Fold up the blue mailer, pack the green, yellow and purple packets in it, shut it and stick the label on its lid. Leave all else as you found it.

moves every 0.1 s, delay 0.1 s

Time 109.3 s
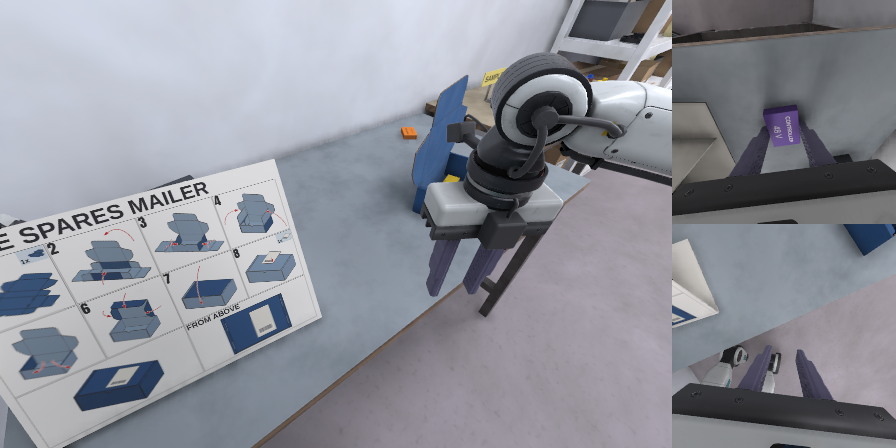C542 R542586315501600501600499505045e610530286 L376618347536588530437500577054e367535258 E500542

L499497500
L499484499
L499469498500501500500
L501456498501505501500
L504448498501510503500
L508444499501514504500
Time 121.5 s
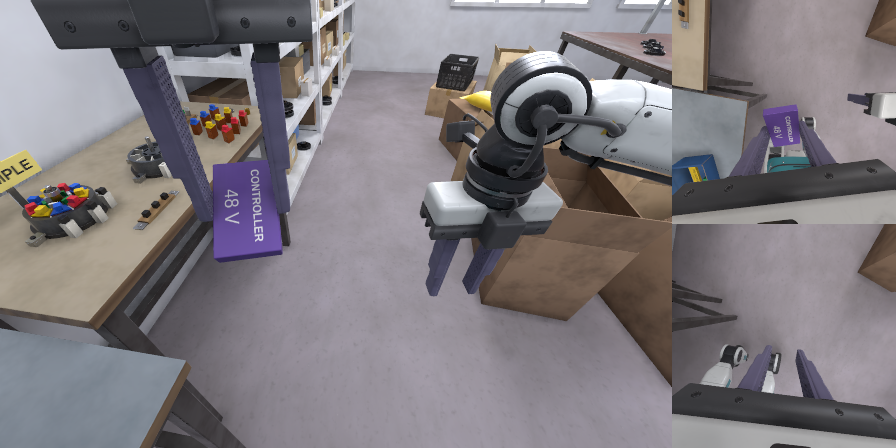C542 R542585315501600501600499505045e610530286 L480538303500600500599500516054e410486280 E500542

B502500561
B502500565
B502500568
R499500500 B503501571
B503501574
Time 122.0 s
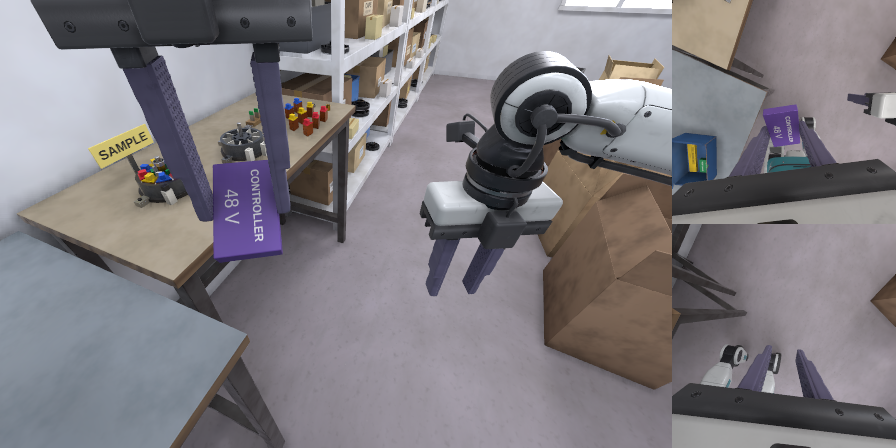C542 R542585315501600501600499505045e610530286 L480538303500600500599500516054e410486280 E500542

L499500500 B503500577
B503500579
B503500580
B502500581
B503500583
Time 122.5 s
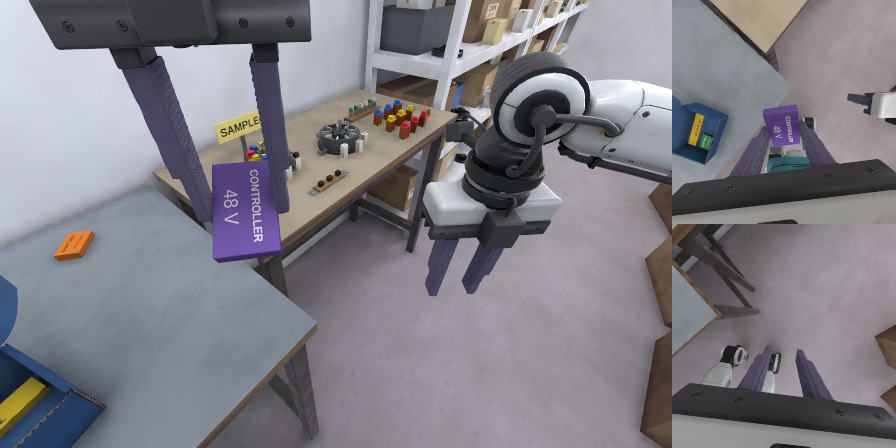C542 R542585315501600501600499505045e610530286 L480538303500600500599500516054e410486280 E500542

L500499499 B503500583
B503500583
B503501583
B503501583
B503500581
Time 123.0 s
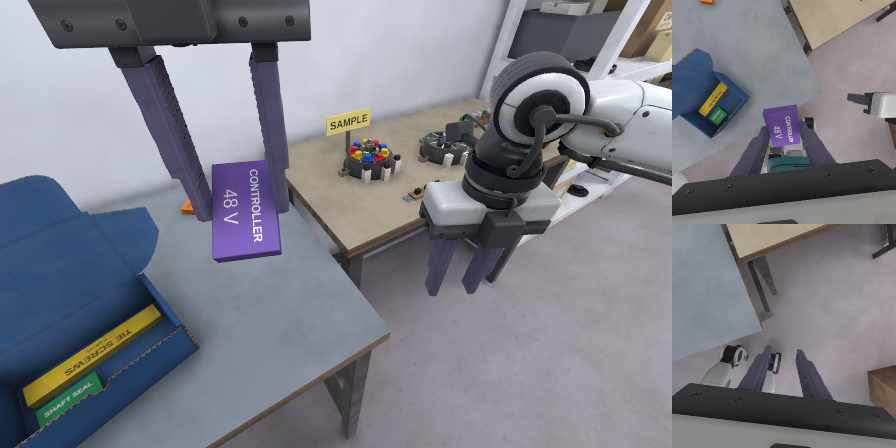C542 R542585315501600501600499505045e610530286 L480538303500600500599500516054e410486280 E500542

B503500580
B503500578
B503500576
B502500574
B502500572
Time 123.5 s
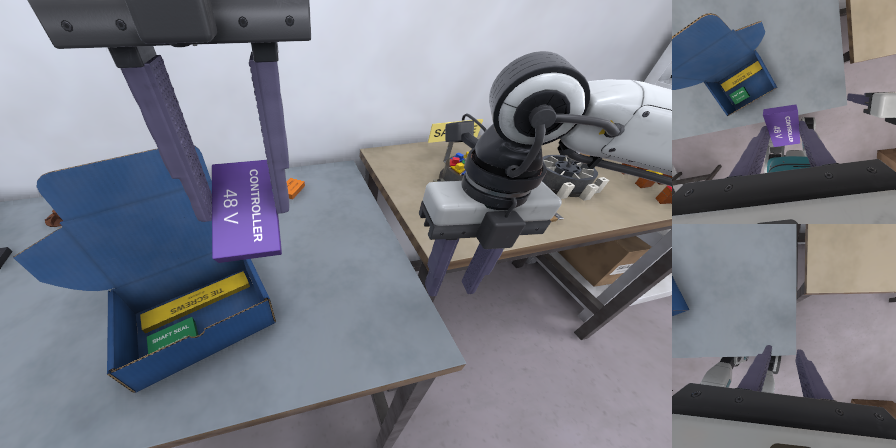C542 R542585315501600501600499505045e610530286 L480538303500600500599500516054e410486280 E500542

B502500568
B503500564
B503500561
B502500557
B501501553
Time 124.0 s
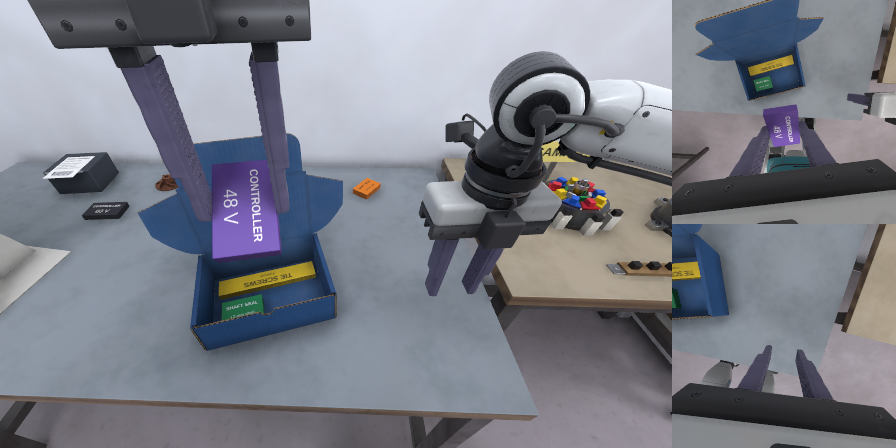C542 R542585315501600501600499505045e610530286 L480538303500600500599500516054e410486280 E500542

B502501548
R501500500 B502500543
L501500501 B501500538
B501500533
B501500528
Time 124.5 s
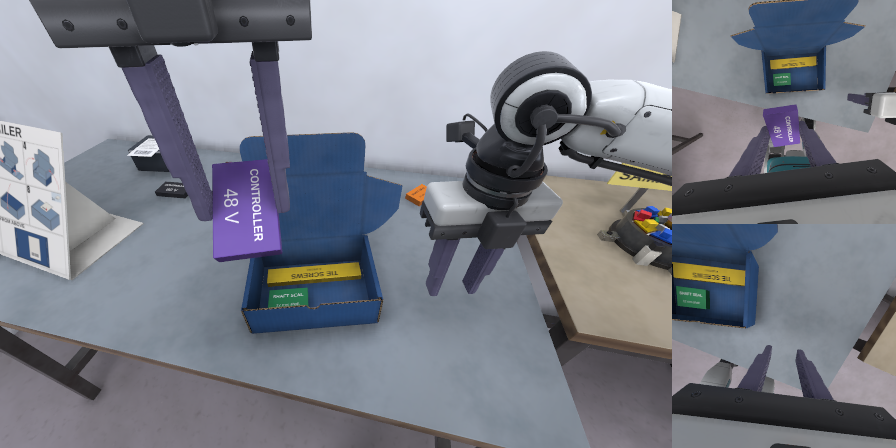C542 R542585315501600501600499505045e610530286 L480538303500600500599500516054e410486280 E500542

B501500523
L501500500 B501500518
B500500512
R501500500 B500500506
hold
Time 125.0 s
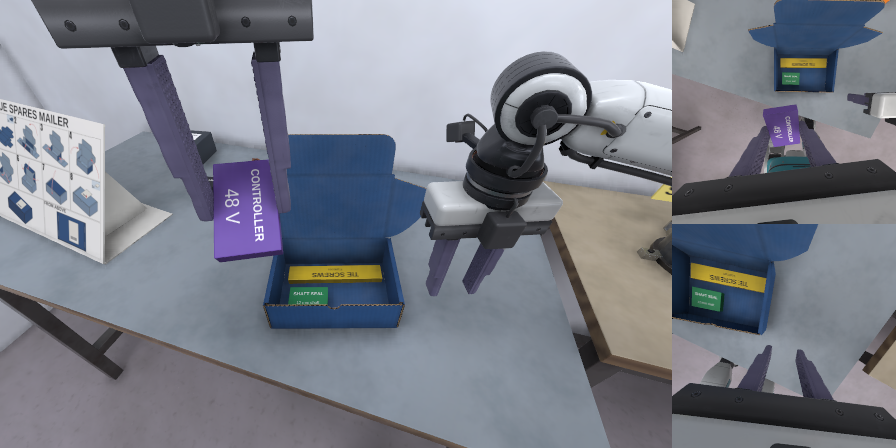C542 R543585315501600501600499505045e610530286 L480538303500600500599500516054e410486280 E500542

hold
hold
hold
L503507504499495499500
L508515508497489497500
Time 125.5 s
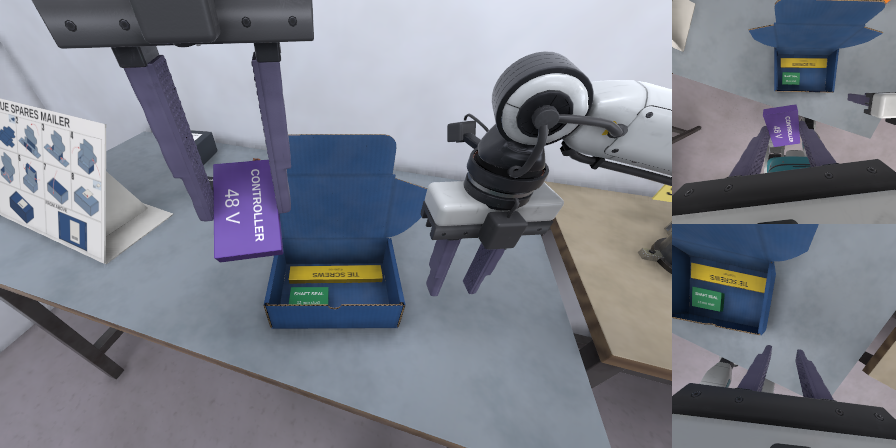C542 R543585315501600501600499505045e611530286 L481539304501600499598499520054e411486281 E500542

L512524513496483495500
L515530516495478493500
L516533518494475492500
L517534519494474492500e498514509
L518534519494474492500e498513508
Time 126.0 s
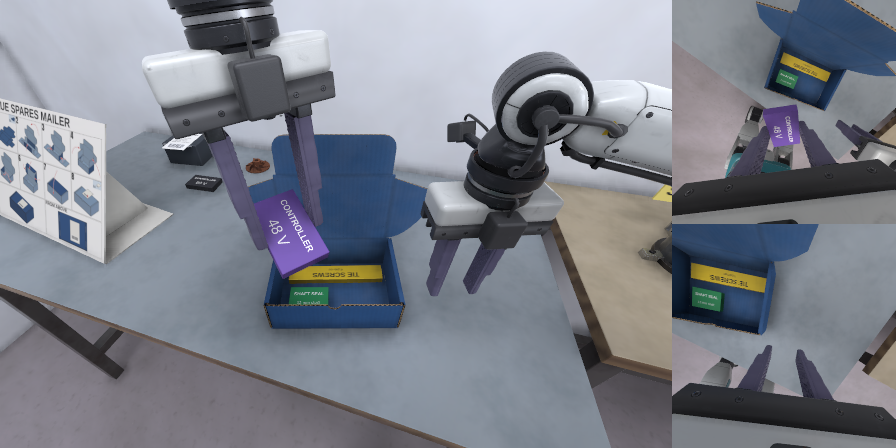C542 R543585315501600501600499505045e611530286 L489555312515599491581493559054e411494287 E500542

L518534519494473491500
L517534519495473491500
L516533518495473492500
L517533518494473492500
L518534519494473491500
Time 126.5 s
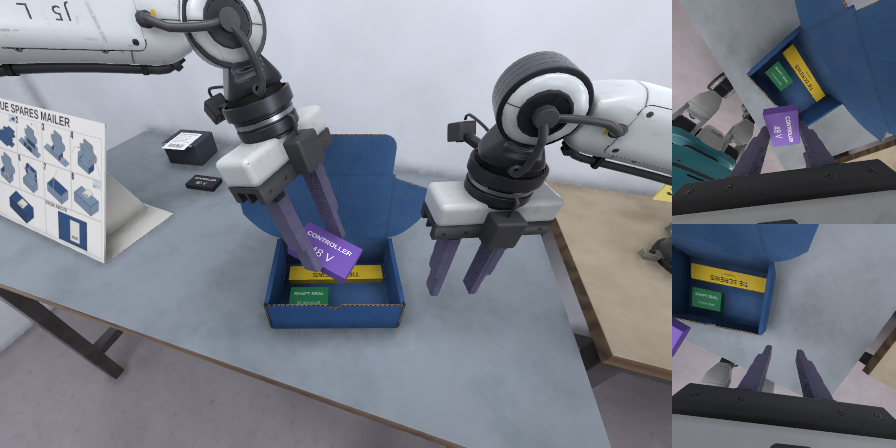C542 R543585315501600501600499505045e610530286 L499575323534594492539493592054e410503292 E500542

L518536520494474492500e503514508
L517537519495475492500e505513508
L515539514496481494500e507515509
L511540507498489496500
L507538504
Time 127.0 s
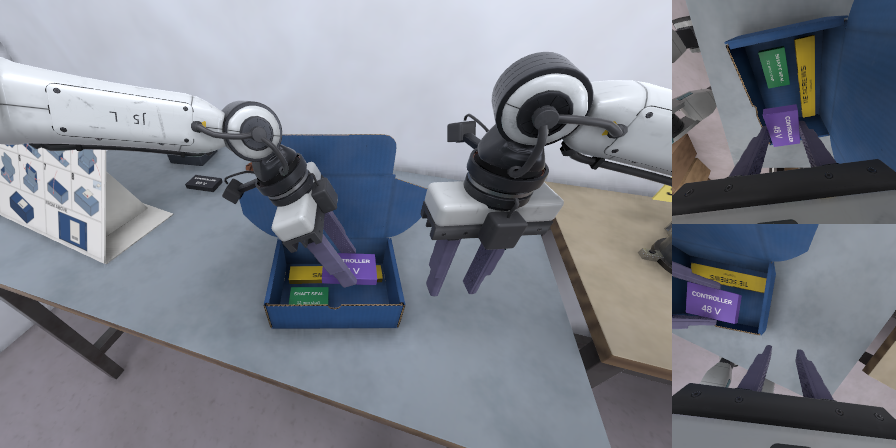C542 R543585315501600501600499505045e610530286 L507596331547588500501500600054e413512297 E500542

L505536501
L505534500
L505532500
L504526500
L502520500
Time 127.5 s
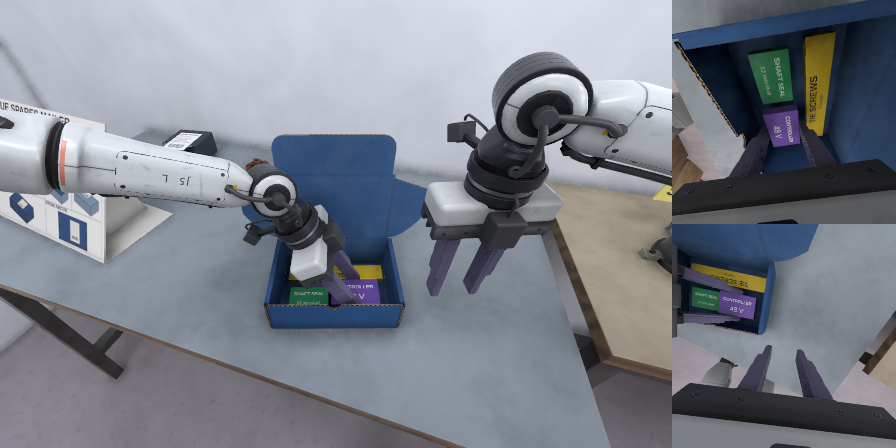C542 R543585315501600501600499505045e610530286 L510615331547588500500500600054e418522301 E500542

L501511500
hold
hold
L500500500
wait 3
L500500500500500500510
L500500500500500500509
hold
hold
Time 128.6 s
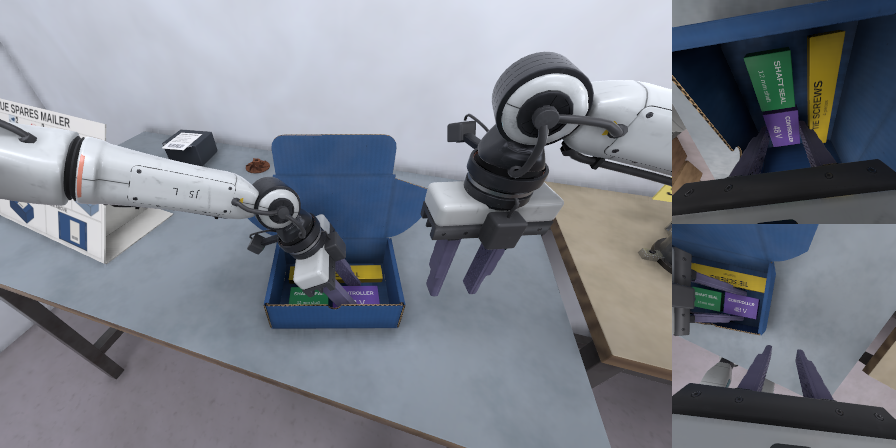C542 R543585315501600501600499505045e611530286 L510617331547588500500500600054e418523302 E500542

hold
hold
R500499501500502500500 L499495500
R499495504501507499500 L498481500
R499491508502514498500 L496465500
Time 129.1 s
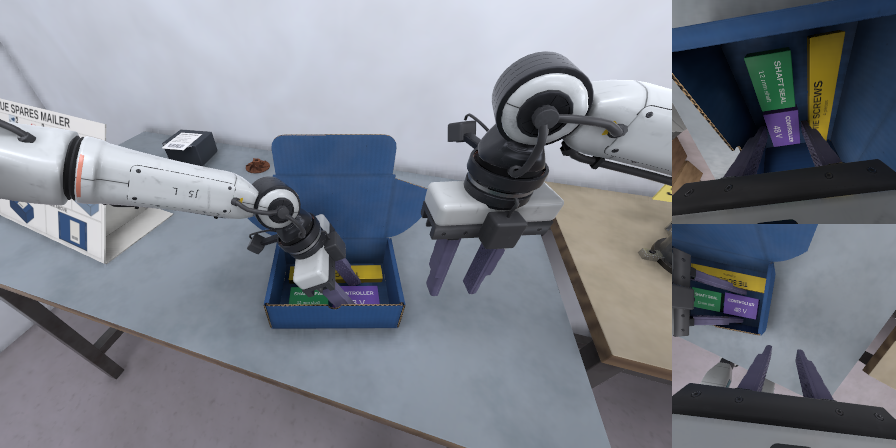C542 R543585315501600501600499503045e610529286 L510615331547588500500500600063e417521301 E500542

R498487512502522497500 L493452500
R497484515502528497500 L488445500500499502500
R497483516503530497500e487479506 L477447500500499507500
R498483516504530496500e485474505 L466452500499498512500
R498483515504531496500e483475505 L458458501499497516500e498465483
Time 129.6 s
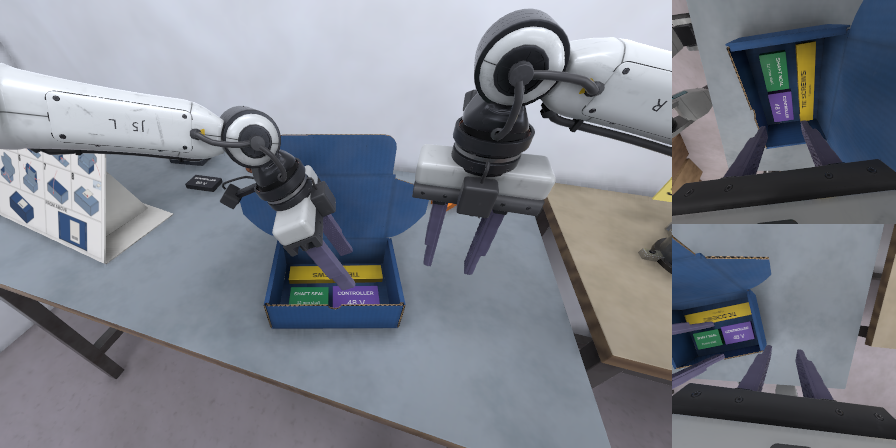C542 R541577323508600503590494456045e603520290 L501588331541591501499499600063e410505293 E500542

R497484515503531497500e482475504 L452463502499497518500e501468483
R497484516503531497500e481478504 L449465502498498519500e502474485
R497484516503531496500e479476503 L447466503496498519500e504479488
R498483516504530496500e479477502 L447467504495498518500e505483490
R498482517504530496500e477480502 L452472508496500519500e513487496
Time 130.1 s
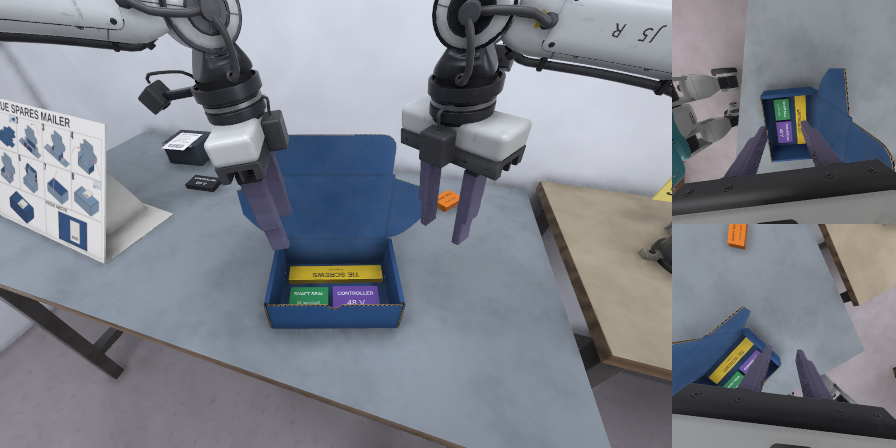C542 R540568332517598501548492412045e591507292 L474567333509600499494501600063e410492285 E500542

R497483520503531497500e473480502 L464480518497504522500e532491507
R497485527503527497500e470486504 L478489530498507521500e545499516
R497491538503516498500 L492497541499505514500e545510521
R496497546502508499500 L500502547500503506500e542520522
R496512539 L501515539
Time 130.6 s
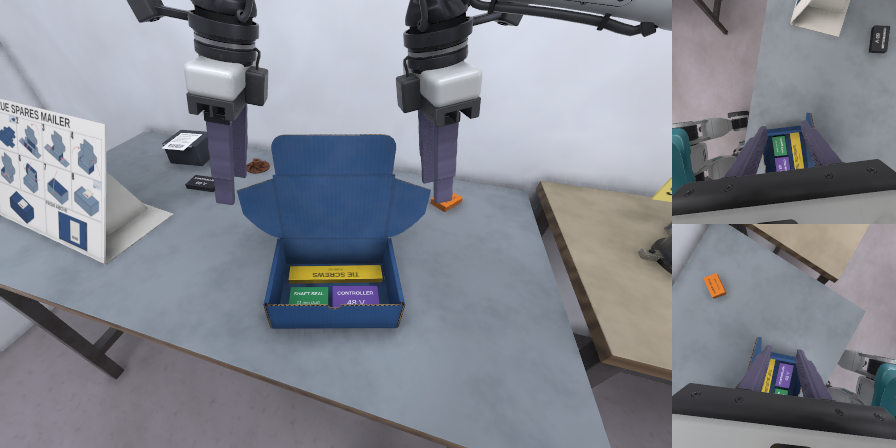C542 R538560348522597497504496400045e572503297 L461559348479598496499504600063e431494293 E500542

R498528526 L501530526
R500533514501499500500 L501534514501500501500
R501530504 L501530505
R500519500 L500519500
R500507500
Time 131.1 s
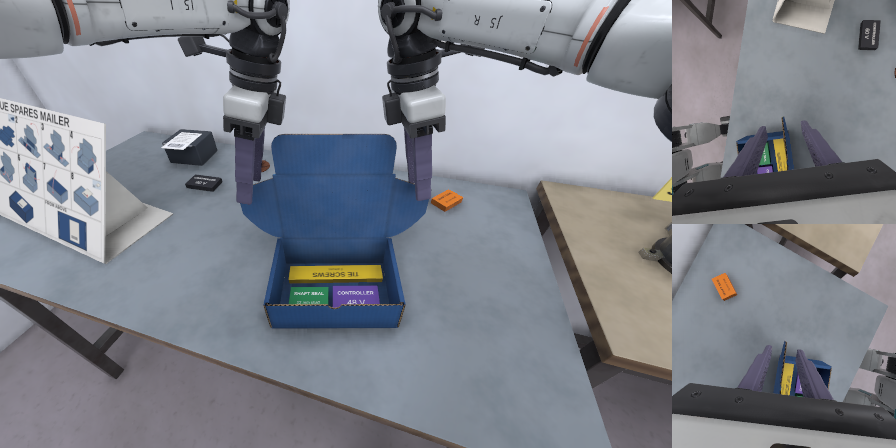C542 R538573357522597496502496400045e569511300 L462573357478597496500504600063e434503298 E500542

hold
hold
R500500500500500500460 L500500501500500500460
R500500500500500500460 L500500500500500500460
R500500500500500500460 L500500500500500500460
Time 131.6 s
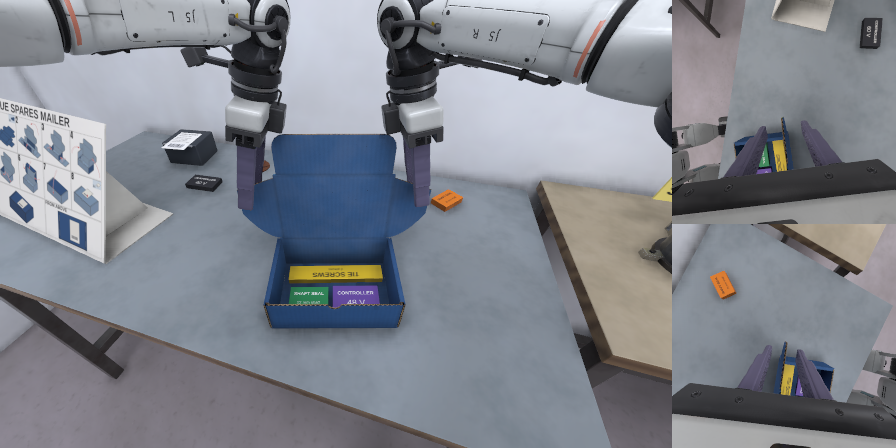C542 R538574357522597497502496400045e569511300 L462574357478597496500504600063e434503298 E500542

L500500500
R500500500500500500475
L500500500500500500460
L500500500500500500476
hold
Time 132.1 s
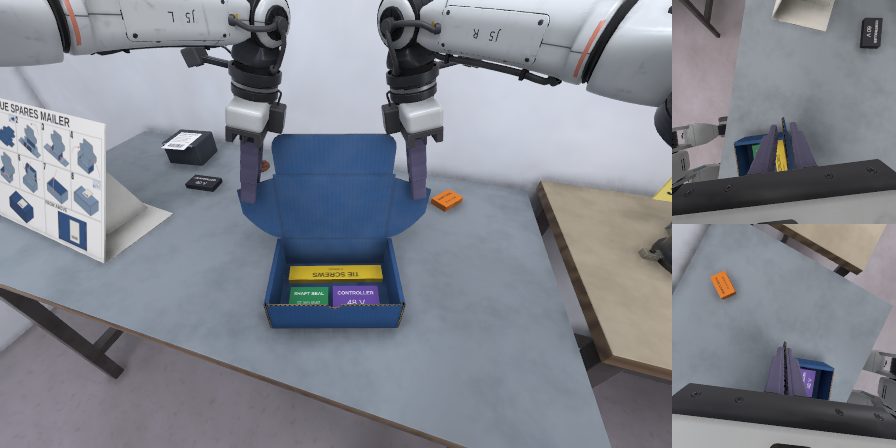C542 R538574357522597497502497400002e569511300 L462574357478597496500504600023e434503298 E500542

hold
hold
hold
R500500497500505500500 L500500498500496500500
R499499495500511500500 L500500496500491501500
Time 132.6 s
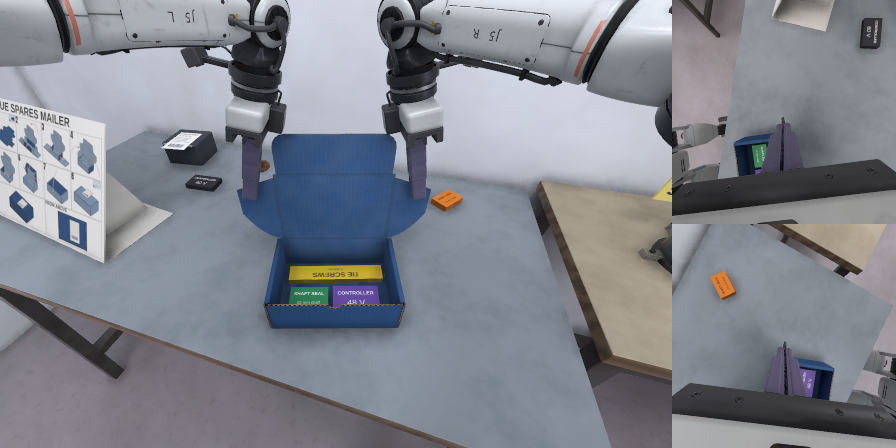C542 R538574357522597497499497400002e570511300 L462574357478597496498503600002e434502298 E500542

R499499493499516499500 L500500494500486501500
R498499491499521499500 L501500492500480501500
R497499490500525499500 L503500490500475501500
R496499489500527499500 L504500489500472501500
R494499489500530499500 L506500489500471501500e506498500
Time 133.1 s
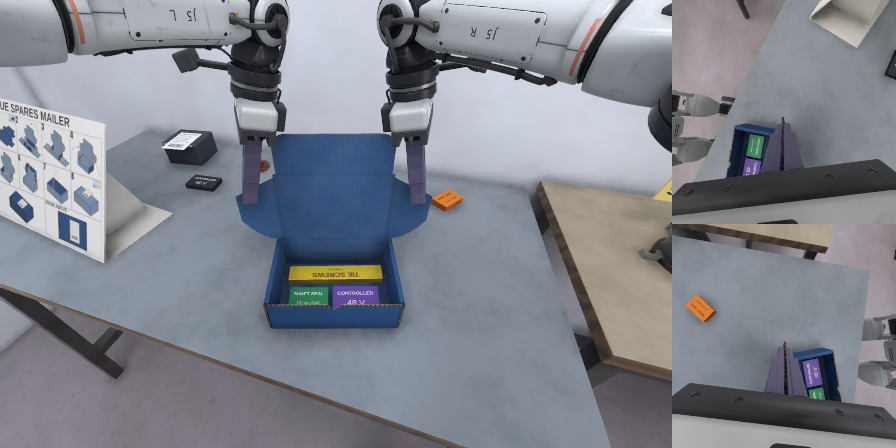C542 R537574352520597488458497409002e568511301 L462574352480597487458503591002e435503298 E500542

R493499489499531499500 L507500489500469501500
R492500490499531499500 L509500490500468501500
R490500491500532499500 L510500491500469501500
R489499492500532499500 L511500492500469501500
R488499493499531499500 L512500493500469501500
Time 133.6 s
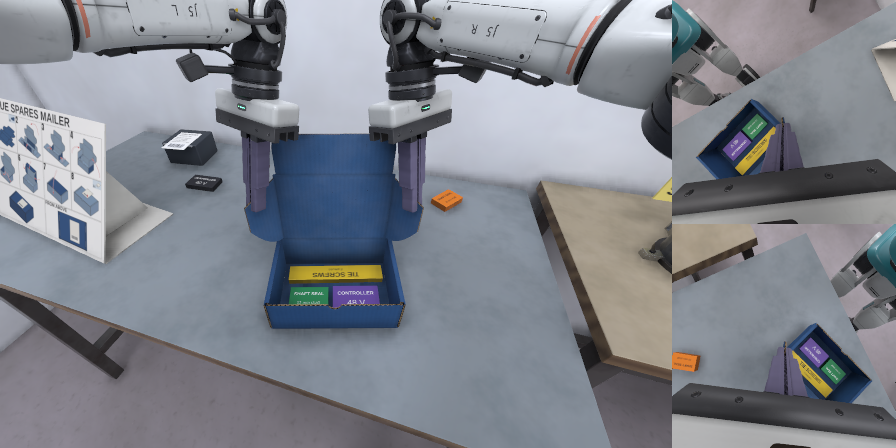C542 R532574347511597478414499449002e568512301 L467574347489597477414502551002e436502298 E500542

R488499495499529499500e498497499 L512500495500471501500
R489499496500526499500 L511500497500474501500e496503501
R490500496501523499500 L510501497501477501500
R491501496503521500500 L509501496503479500500
R493502494506516500500 L507503494506483500500
